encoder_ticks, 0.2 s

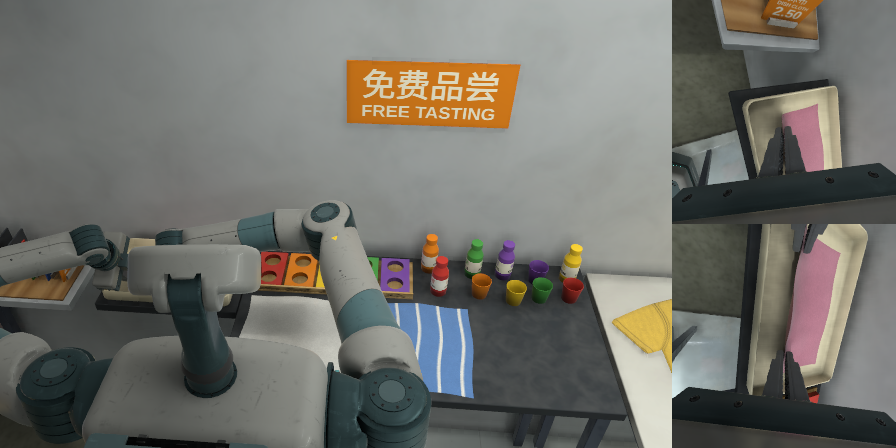R joints 90 -12 -101 83 -119 83 11, 614 216 31, 50 0 -87, 87 0 50, 5. L joints 86 70 -98 120 58 -62 -32, 615 400 31, 50 -1 -87, 87 -1 50, 5. Torso joints 617. Base. Camera -409 -211 1076, 77 7 -63, 8 -100 -1
3068,1908,894,2998,692,2995,2169,5,3030,2847,932,3409,2704,1338,1682,5,617,0,0,2048

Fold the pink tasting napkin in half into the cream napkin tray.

3068,1908,894,2997,692,2995,2169,17,3032,2845,932,3410,2702,1332,1683,12,617,0,0,2048
